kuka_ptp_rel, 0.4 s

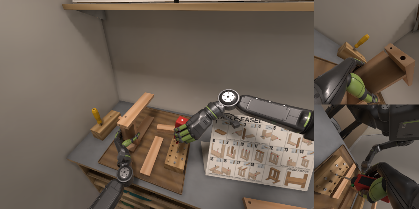R joints 81 70 -87 107 133 -62 -133, 426 -201 204, 50 48 -72, -75 66 -9, 36, tips 15 21 124, 21 73 125, 4 71 125, -13 70 121, -28 68 109. L joints 14 7 -42 83 102 41 2, 579 24 99, 81 -59 1, -59 -81 -1, 86, tips 15 5 124, 21 -103 125, 4 -89 127, -13 -93 123, -29 -96 107. Torso joints 451. Base. Head -13 38. Camera 107 -21 633, 77 -17 -61, -22 -98 0

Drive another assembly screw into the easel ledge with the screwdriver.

R: GRIP(21.1)
R: SET_little({little_x 1.2, little_y -1.1, little_z 0.1})
L: GRIP(71.3)
